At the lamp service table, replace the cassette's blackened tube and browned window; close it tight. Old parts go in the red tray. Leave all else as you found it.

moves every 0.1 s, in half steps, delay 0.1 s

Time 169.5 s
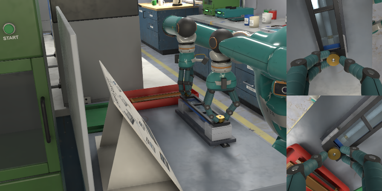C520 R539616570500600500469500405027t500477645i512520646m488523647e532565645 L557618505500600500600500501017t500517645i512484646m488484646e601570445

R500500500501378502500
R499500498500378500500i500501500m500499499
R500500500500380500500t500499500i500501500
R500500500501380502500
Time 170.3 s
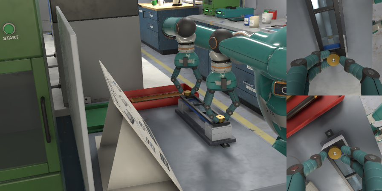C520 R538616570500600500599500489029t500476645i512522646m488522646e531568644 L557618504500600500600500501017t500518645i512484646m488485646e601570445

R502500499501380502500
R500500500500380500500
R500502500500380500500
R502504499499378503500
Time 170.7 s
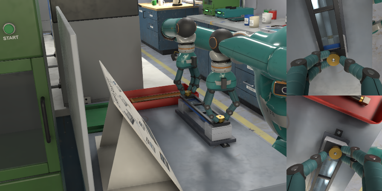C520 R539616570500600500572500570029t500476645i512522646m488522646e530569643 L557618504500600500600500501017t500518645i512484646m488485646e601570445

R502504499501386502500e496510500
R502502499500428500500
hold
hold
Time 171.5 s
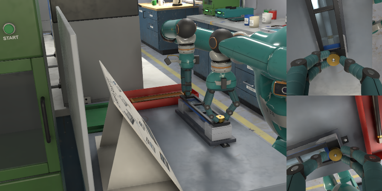C520 R539617570500600500504500600025t500478645i512520647m488521646e530571643 L557618505500600500600500501017t500518645i512484646m488485646e601570445

R500500500500510500500t500499500i500495500m500496500
R500500500500552500500t500504498i500497499m500498499
R500500500500596500500t500513495i500491497m500491497
R500500500500616500500t500522491i500486494m500485494
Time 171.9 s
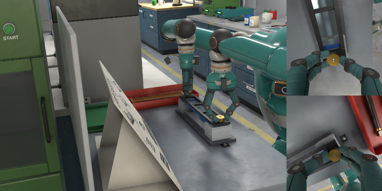C520 R539617570500600500530500596021t500480645i512517647m488519646e530571643 L557618505500600500600500501017t500518645i512484646m488485646e601570445

R500500500500620500500t500522490i500484493m500483493
R501500502500622500500t500521490i500483493m500483493
R501498502500622500500
R501498502500620500500m500483494
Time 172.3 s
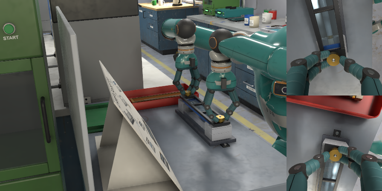C520 R538617571500600500593500538017t500483644i512516646m488518646e531569644 L557618505500600500600500501017t500518645i512484646m488485646e601570445

R500498500500620500500t500515494i500488496m500487496
R500498500500622500500t500514495i500489496m500488496
R500498500498622501500t500515494i500488496m500487496
R500498500498622501500t500518492i500486494m500485494
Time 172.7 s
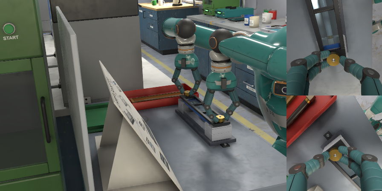C520 R539617571500600501588500452017t500482645i512516646m488518646e532568644 L557618505500600500600500501017t500518645i512484646m488484646e601570445

R500498500500622500500t500520491i500484494m500483494e504486500
R499500498500622500500t500521490i500483493m500483493
R499498498500622500500
R497498499498622501500
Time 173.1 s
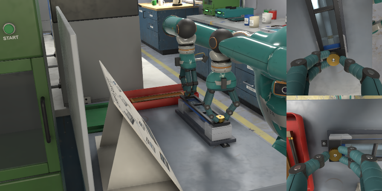C520 R539617571500600501519501402017t500483645i512516646m488517646e532565645 L557618505500600500600500501017t500518645i512484646m488484646e601570445

R497498499498622501500
R497498499500622500500
R497498499500622500500
R497498499500622500500
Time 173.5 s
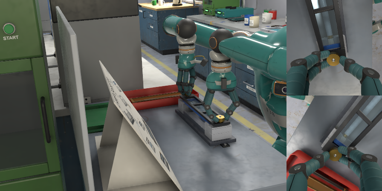C520 R539617571501600500435501424017t500482645i512516646m488517646e533565645 L557618504500600500600500501017t500518645i512484646m488484646e601570445

R497498499500622500500
R497498499500622500500
R498498501501622502500
R496498502501622502500
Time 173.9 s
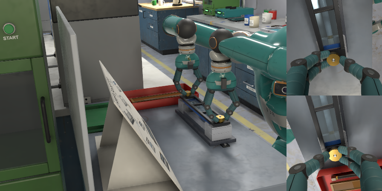C520 R539617570501600500400501502017t500483645i512515646m488517646e532565645 L557618504500600500600500501017t500518645i512484646m488484646e601570445

R496498502500622500500
R496498502500622500500
R498498501500614500500
R499498503500572500500
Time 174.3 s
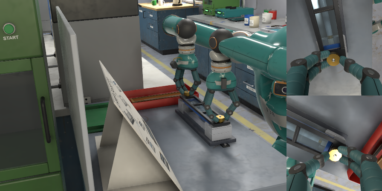C520 R539617570500600500438500579017t500482645i512515646m488517646e532565644 L557618504500600500600500501017t500518645i512484646m488485646e601570445

R499498503500528500500
Rt500519492i500486494m500485494
Rt500521490i500484493m500483493
Rt500516493i500488495m500487495
Rt500506498i500496499m500496499
R500500500500494500500t500499500i500501500m500501500
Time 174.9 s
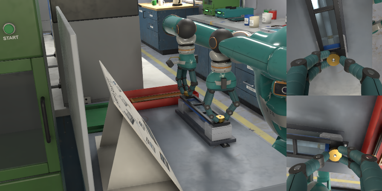C520 R539617570500600500457500590017t500482645i512515646m488517646e533564645 L557618504500600500600500501017t500518645i512484646m488485646e601570445

R500498500500476500500t500498500i500502500m500502500
R501496502501454502500t500497500i500503500m500503500e502494499
R501496502501424502500i500503500m500503500
R501496502500400500500i500502500
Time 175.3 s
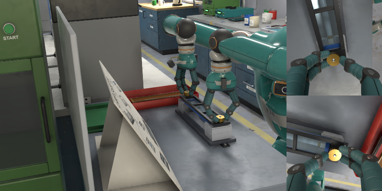C520 R539617570500600500442500581023t500479645i512518646m488519646e533564644 L557618505500600500600500501017t500518645i512484646m488485646e601570445

R501498502500388500500m500501500
R501500502500384500500i500502500
R500500500500384500500t500499500i500502500
R500500500500386500500i500502500
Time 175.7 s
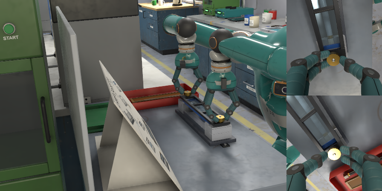C520 R539616571500600500401500517026t500478645i512520646m488521646e533564645 L557618504500600500600500501017t500518645i512484646m488485646e601570445

R501500502501384502500m500501500
R501500502501384502500i500501500
R498500501500384500500e501498497
R498500501500386500500t500499500
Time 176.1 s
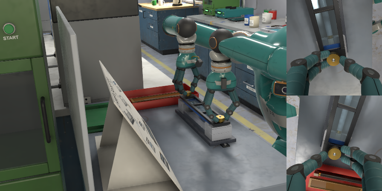C520 R539616571500600500422500437028t500477645i512522646m488522646e533565645 L557618504500600500600500501017t500518645i512484646m488485646e601570445

R498500501500386500500
R500500500500384500500
R500500500500384500500
R500500500501384502500
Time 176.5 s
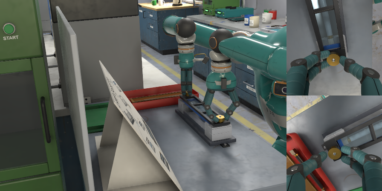C520 R539616571500600500496500400029t500476645i512522646m488522646e533565645 L557618505500600500600500501017t500518645i512484646m488485646e601570445

R500500500501384502500
R499500498500384500500
R498500501500386500500e501502502
R500500500500386500500
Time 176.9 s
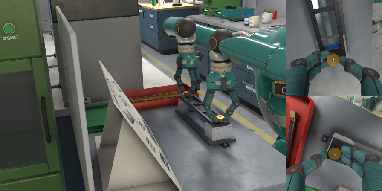C520 R539616571500600500572500431029t500476645i512522646m488522646e532567644 L557618504500600500600500501017t500518645i512484646m488484646e601570445

R500500500501384502500
R499502498500384500500e497504497
R501504497500384500500
R501504497500392500500
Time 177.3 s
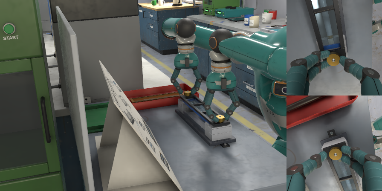C520 R538617571500600500600500508029t500476645i512522646m488522646e531568644 L557618504500600500600500501017t500518645i512484646m488485646e601570445

R502502499500432500500
R501500502500474500500
hold
hold
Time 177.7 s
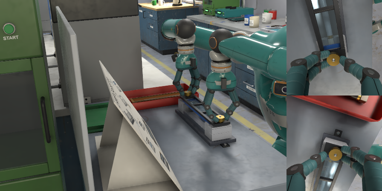C520 R538617570500600500582499557029t500476645i512522646m488522646e531569644 L557618505500600500600500501017t500518645i512484646m488485646e601570445

R500500500501502502500t500504500i500496500m500497500
R501500502499504503500i500495500m500496500
Rt500504500m500496500
R500500500500510500500t500504500i500495500m500496500
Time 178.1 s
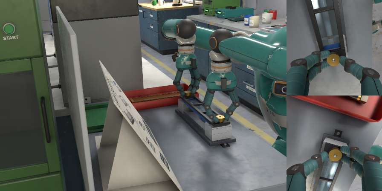C520 R538617570499600500583500556024t500479645i512520646m488520646e531569644 L557618504500600500600500501017t500518645i512484646m488485646e601570445

R500500500499550498500t500499500m500496500
R500500500499592498500t500509497i500493498m500493498
R500500500500612500500t500519492i500486494m500485494
R500500500500616500500t500527487i500480491m500480491
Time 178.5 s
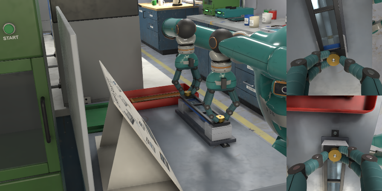C520 R539617571500600500597500524021t500480645i512516647m488519647e532568645 L557618505500600500600500501017t500518645i512484646m488484646e601570445

R500500500500616500500t500525488
R500498500497616499500t500525488i500480492m500480492
R500498500497618499500i500480491
R500498500500618500500
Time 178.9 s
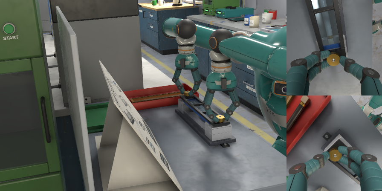C520 R539617571500600500582500443017t500483645i512515646m488517646e532567645 L557618505500600500600500501017t500518645i512484646m488485646e601570445

R500498500500616500500
R500498500500616500500
R500498500500618500500
R497498499500618500500
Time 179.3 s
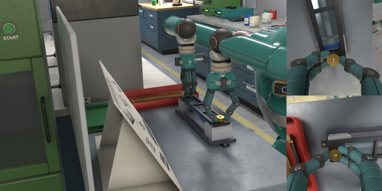C520 R539617571500600500511500401017t500483645i512516646m488517646e533566645 L557618505500600500600500501017t500518645i512484646m488484646e601570445

R497498499498618501500e505488502
R497498499498618501500
R498498501500618500500
R498498501500612500500
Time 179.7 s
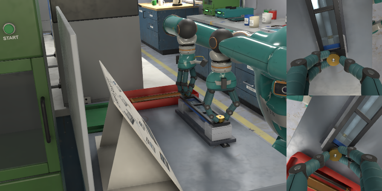C520 R539617571500600500432500427016t500483645i512515646m488517646e533565645 L557618504500600500600500501017t500518645i512484646m488484646e601570445

R498498501500592500500
R496498502500570500500
R496498502500558500500
R497498503500556500500
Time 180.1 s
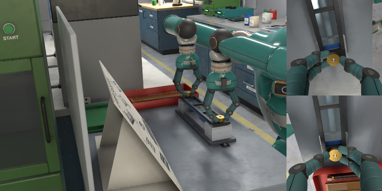C520 R539617570500600500401500485016t500483645i512515646m488517646e533565645 L557618504500600500600500501017t500518645i512484646m488484646e601570445

R499498503500554500500
R499498503500550500500
R499498503500532500500
R499498503501514502500
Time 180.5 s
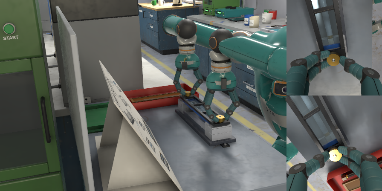C520 R539617570500600500403500524016t500483645i512515646m488517646e533565645 L557618504500600500600500501017t500518645i512484646m488485646e601570445

hold
hold
R500498500500506500500
R500498500500514500500
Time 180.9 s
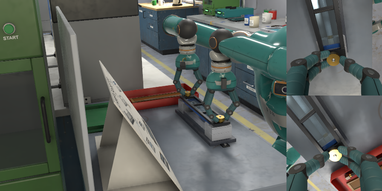C520 R539617570499600500404500530016t500483645i512515646m488517646e533565645 L557618504500600500600500501017t500518645i512484646m488484646e601570445

R500498500500530500500
R500498500500542500500
R500498500500530500500
R502498499500512500500
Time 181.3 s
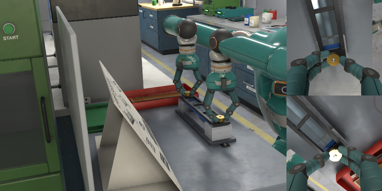C520 R539617570499600500412500548017t500483645i512515646m488517646e532565644 L557618505500600500600500501017t500518645i512484646m488485646e601570445

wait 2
Rt500519491i500485494m500484494 Lt500481492i500517493m500514494
Rt500507497i500495498m500494498 Lt500493498i500506498m500505498
Rt500499500i500501500m500501500 Lt500501500i500499500m500499500
R500494500t500498500i500502500m500502500 L500492500t500502500i500498500m500498500
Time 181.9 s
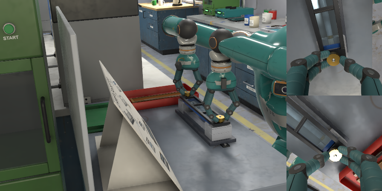C520 R539617570499600500414499552017t500483645i512516646m488518646e532565644 L557618505500600500600500501017t500518645i512483646m488484646e601570445

R500482500t500497500i500503500m500503500 L501480502t500503500i500497500m500497500
R501464502t500496500i500503500m500503500 L503464501t500503500i500496500m500496500
R506444508t500488500i500513500m500511500 L507444497t500512500i500488500m500487500
R510430518t500482501i500519500m500517500e508490503 L517430488t500517500i500482500m500481500e520440496
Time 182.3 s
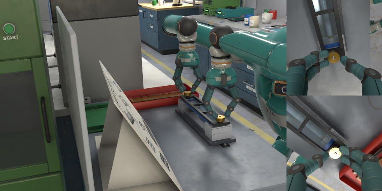C520 R539613570499600500415500552024t500479645i512519646m488521647e532564644 L557614505500600500600500500024t500522645i512480646m488481646e601568446

R518428538e539462531 L535426476t500515500e543428484
R528434555 L551430467m500490500
R531444556 L553440466
R525458548 L546456470e546468476
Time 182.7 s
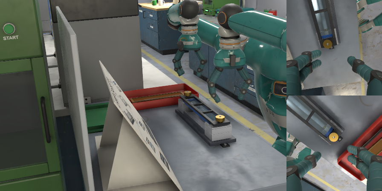C520 R543599577499600500415499552057t500463646i512536646m488537647e541557650 L564599500500600500600500500057t500538646i512464646m488464646e608556442

R518470536 L532468478e543462484
R513480525 L522478486e529472492
R506490515 L512488493
hold
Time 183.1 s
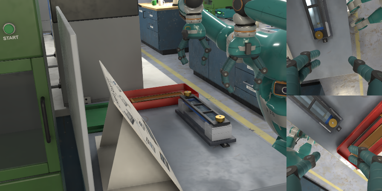C520 R548591586499600500415499552059t500462646i512538646m488538647e554551658 L571591495500600500600500500059t500539646i512462646m488462646e617549438

L499500498
hold
hold
hold
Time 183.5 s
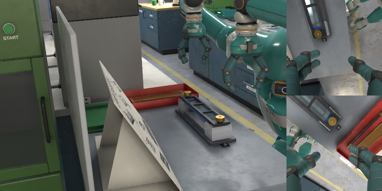C520 R548591586499600500415500552059t500462646i512538646m488538647e555550659 L572591495500600500600500500059t500539646i512462646m488462646e617549438

L500502500
hold
L500502500
hold
hold
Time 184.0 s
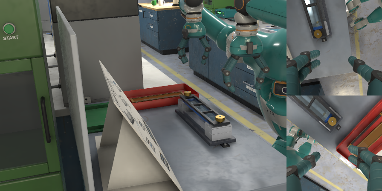C520 R548591586499600500415500552059t500462646i512538646m488538647e554550659 L572591495500600500600500500059t500539646i512462646m488462646e617549438

hold
hold
hold
hold
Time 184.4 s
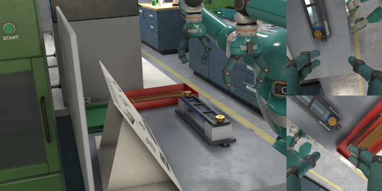C520 R548591586499600500415500552059t500462646i512538646m488538647e554550659 L572591495500600500600500500059t500539646i512462646m488462646e617549438

hold
hold
hold
hold
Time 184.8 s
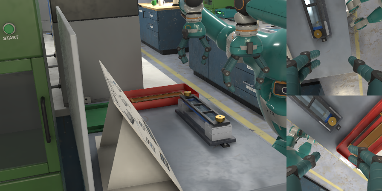C520 R548591586499600500415500552059t500462646i512538646m488538647e554550659 L572591495500600500600500500059t500539646i512462646m488462646e617549438

done
